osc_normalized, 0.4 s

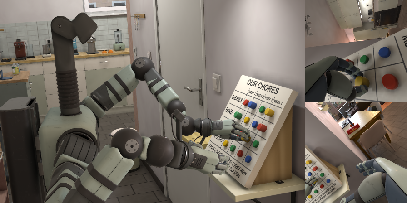R 410 -329 224, 33 93 -18, 82 -38 -42, 81, tips 13 -10 103, 18 89 104, 3 90 105, -11 90 102. L 616 -2 140, 87 10 -48, -38 76 -53, 16, tips 12 -24 104, 20 -51 105, 6 -53 105, -8 -36 46. Base. Camera 168 -1297 585, 11 97 -22, 99 -12 -6

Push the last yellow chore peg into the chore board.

[0.012, 0.000, -0.005, 0.000, 0.000, 0.000, -1.00, 0.000, 0.000, 0.000, 0.000, 0.000, 0.000, 0.000, 0.000, 0.000, 0.000, 0.000, 0.000, -0.059, -0.020, 0.040, 0.000, 0.000, 0.000, 0.57, -0.015, 0.167, 0.063, 0.015, -0.073, 0.024, 0.009, -0.090, 0.038, 0.000, 0.000, 0.000, 0.002, 0.000, 0.000]
